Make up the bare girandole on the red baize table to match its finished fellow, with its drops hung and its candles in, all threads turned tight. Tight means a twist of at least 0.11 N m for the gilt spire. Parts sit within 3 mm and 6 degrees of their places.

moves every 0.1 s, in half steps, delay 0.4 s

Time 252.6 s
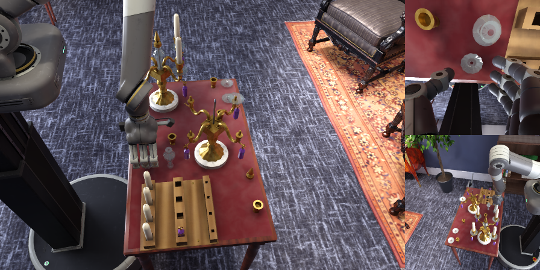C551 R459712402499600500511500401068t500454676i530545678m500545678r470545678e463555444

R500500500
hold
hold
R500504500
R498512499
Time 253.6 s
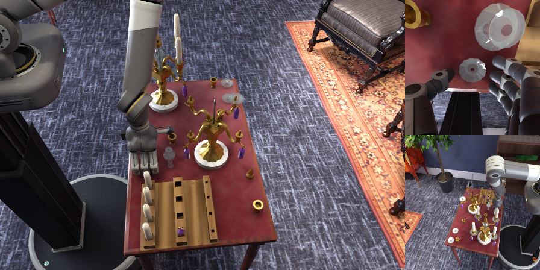C551 R458722402500600500511500401068t500454676i530545678m500545678r470545678e466566448

Ri500499500m500498500r500499500
Rt500506499i500497499m500497499r500497499
R500502500500500500500t500506498i500496499m500496499r500496499
Rt500506499
Rt500505499i500497500m500496500r500496500
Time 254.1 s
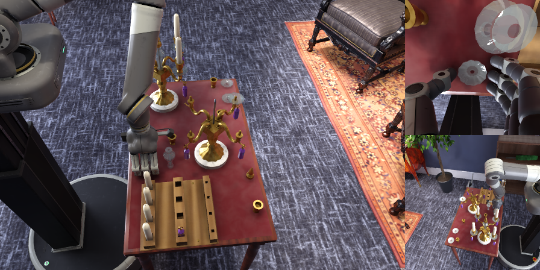C551 R458725402500600500511500401058t500458676i530540678m500540678r470541678e467569449

Ri500498500
Ri500498500m500495500
Rt500504500i500498500r500498500
hold
Rm500494499
R500492500t500505499i500499500r500499500
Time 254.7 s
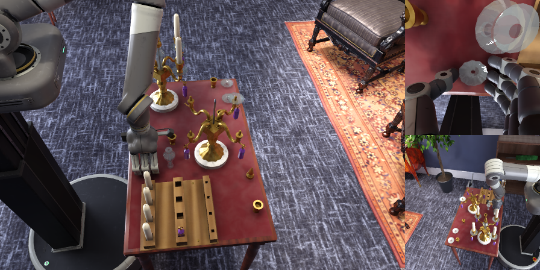C551 R458725402500600500511500401053t500462675i530536677m500538678r470537677e466569449

R500478500i500499500
R501452496r500499500
R505428491
R514404484e462400474
R525390475503500499500e448398493
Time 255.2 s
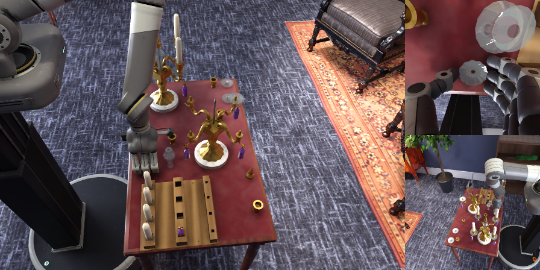C551 R458724402500600500511500401052t500463676i530534677m500538678r470535678e466568449

R534386474e438396483
R541388474e434406484
R551392473500500500500e436426497
R562394479e441442505
R571402484500500500500e452462509
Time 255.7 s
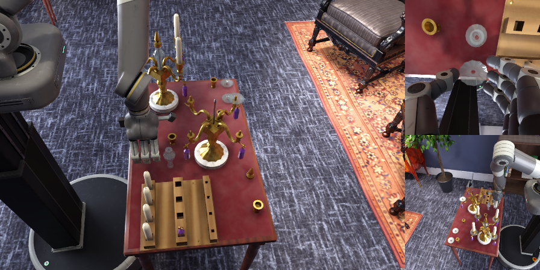C551 R462702399501600501511501401052t500463675i530534677m500538678r470534678e458546445

R576412488e466480512
R572432493502500501500e482492511
R562452498
R547470499500500500500
R534484501
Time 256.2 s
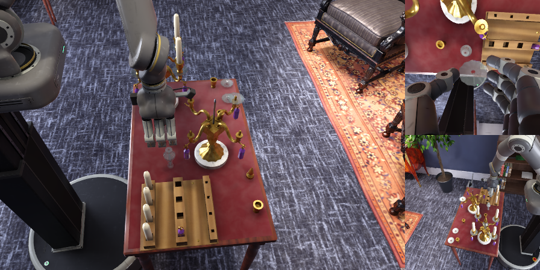C551 R477673393502600502511501401052t500463675i530534677m500538678r470534678e441526443

R519492500
R508496501
hold
R500500500
hold
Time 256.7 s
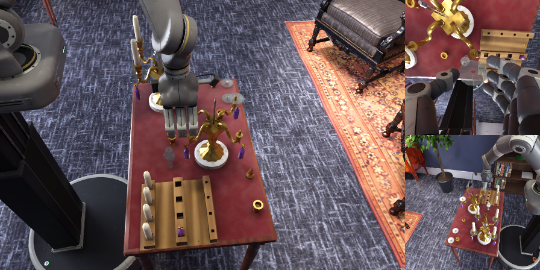C551 R492660392502600502510502401052t500463675i530534677m500538678r470534678e439526445

R506506500
R515516501
R520522503
R522524503
R516518501
R506512500500500500500
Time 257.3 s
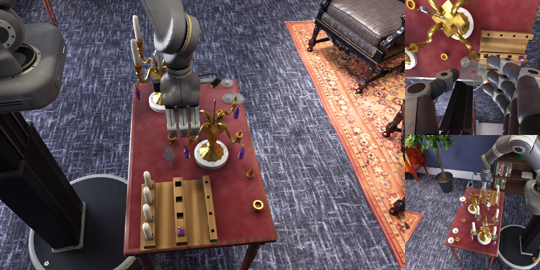C551 R493660392502600502510502401052t500463675i530534677m500538678r470534678e440527445

R500510500
R500512500
R500516500
R500518500
R500518500
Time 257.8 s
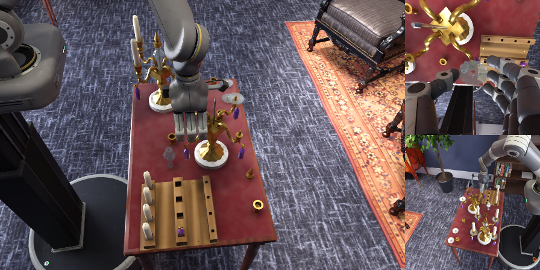C551 R497665393502600502511502401052t500463675i530534677m500538678r470534678e445531445

R500516500
R500510500
hold
R500500500
hold
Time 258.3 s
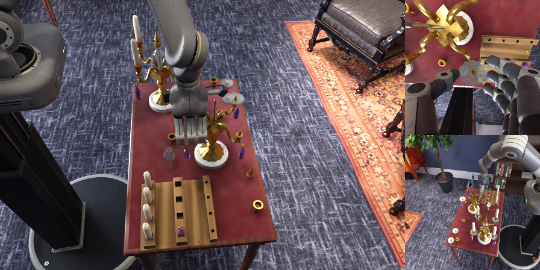C551 R497670393502600502510502401052t500463675i530534677m500538678r470534678e447534445

Ri500499500m500493499
Rt500502500m500497500
Rt500499500i500501500m500501500
Rt500498500i500502500m500502500r500502500
Rt500497500i500504500m500503500r500504500
Rt500496500i500505500m500504500r500505500
Rt500492500i500509500m500506500r500509500
Rm500503500
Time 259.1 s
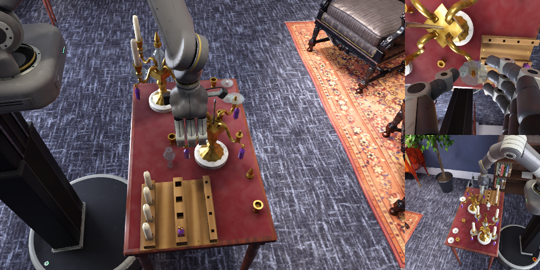C551 R497672393502600502510502401054t500462676i530533677m500539678r470534678e448534445

hold
hold
Ri500502501
R500492500
R500476500r500501501
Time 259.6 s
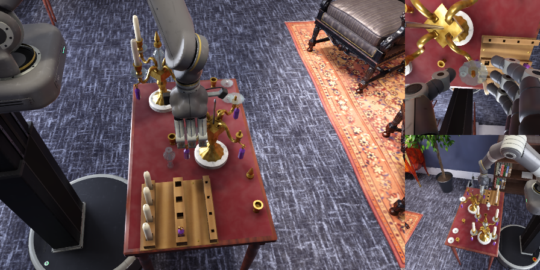C551 R497672393502600502510502401066t500455676i530542677m500545678r470543678e448534445

R509466510500492500500
R524462523499482502500t500499500
R548462546497462501500
R571464571498440499500e489498515
R584470588499424502500
R587480597499410502500
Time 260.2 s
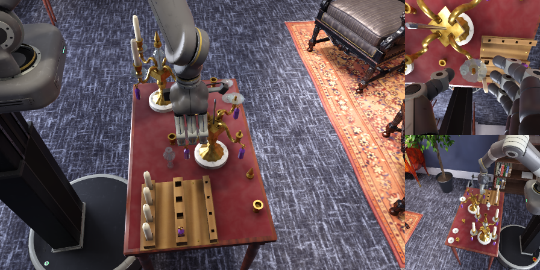C551 R498667394502600502513502401067t500454676i530545678m500545678r470545678e445532445

R587496599500404500500
R583510604500400500500
R573528607499400497500e533540507
R562546608501402498500e533548514
R547566603501408498500
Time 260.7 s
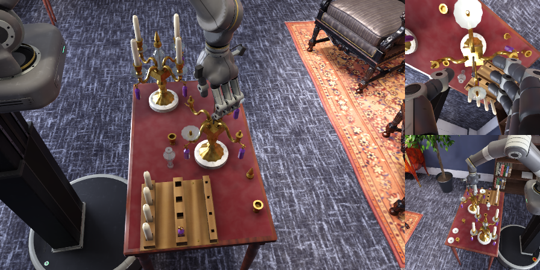C551 R517658414500600501568501426068t500453676i530545678m500545678r470545678e444532448

R534582598501418498500
R520596591501438498500
R508604589501462496500
R501608585501482496500
R494608580
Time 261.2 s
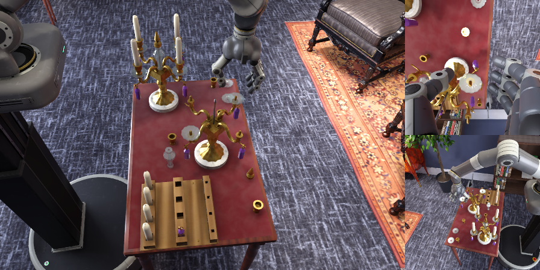C551 R535668444499600500599501512068t500453676i530545678m500545678r470545678e454544450

R491608575
R489604575e502590539
R491590564
R493570551
R497550535
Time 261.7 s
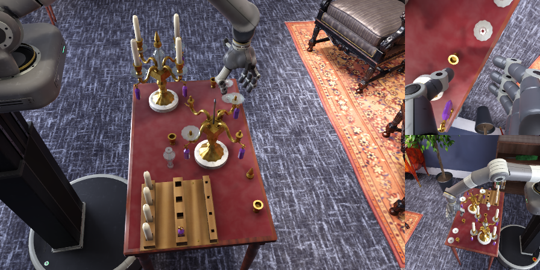C551 R537693466499600499589501545068t500453676i530545678m500545678r470545678e460566458

R498536518
R499522508
hold
R500500500
hold
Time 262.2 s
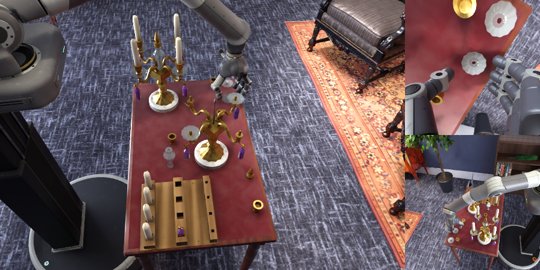C551 R535718484500600499590501544068t500453676i530545678m500545678r470545678e461587465

hold
R500504500
R500510500
R500514500
R498514499t500501501i500499500m500499500r500499500
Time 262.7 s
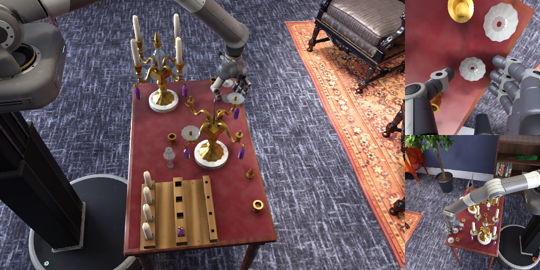C551 R535721486500600500590500544068t500453676i530545678m500545678r470545678e461590465

R498512499t500505501i500495500m500495500r500495500
R500510500t500505500
R500508500t500505500i500495500m500495500r500495500
Rt500503499i500498499m500498499r500498499
Rt500506499i500497499m500497499r500497499
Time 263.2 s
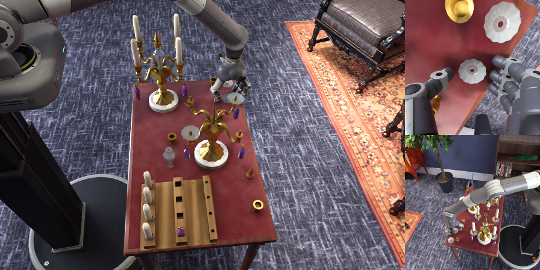C551 R535723486500600500590500544068t500453676i530545678m500544678r470545678e461592465

Rt500506499i500496499m500497499r500496499
Rt500506499
Ri500497500m500497500r500497500
Rt500505499m500496500
Ri500498500m500495500r500498500
